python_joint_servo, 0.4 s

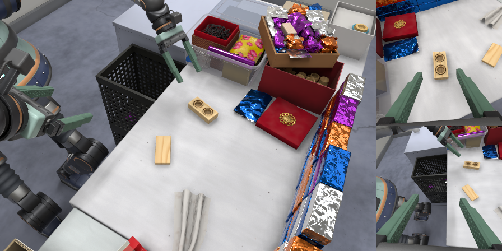R joints 76 31 -47 91 -67 90 -19, 428 -30 1032, -18 73 -66, 96 -1 -27, 80. L joints 4 70 -4 117 -114 54 11, 492 345 853, 68 -23 -70, -31 -95 2, 66. Torso joints 245. Camera 791 -244 1440, -27 55 -79, 88 48 4
right.servo_j([1.333, 0.537, -0.828, 1.590, -1.172, 1.568, -0.339])
right.gripper.move(0.080)
left.servo_j([0.074, 1.226, -0.069, 2.038, -1.995, 0.944, 0.189])
left.gripper.move(0.066)
torso.move(0.245)

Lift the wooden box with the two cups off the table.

right.servo_j([1.333, 0.537, -0.828, 1.590, -1.171, 1.568, -0.340])
left.servo_j([0.233, 1.087, -0.261, 1.915, -2.125, 0.977, 0.157])
